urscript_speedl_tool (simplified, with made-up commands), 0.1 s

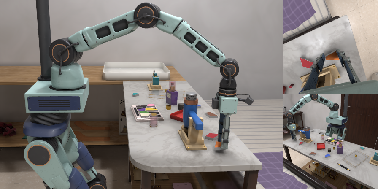R 319 495 1094, 0 100 -1, -6 -1 -100, 49. Base. Camera 537, 0 28 96, 100 -2 0

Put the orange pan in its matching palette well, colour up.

speedl(in_tool([0.017, -0.197, -0.121, 0.04, -0.01, -0.49]), a=5)
rq_move(181)
set_base([0.000, 0.000, 0.00])
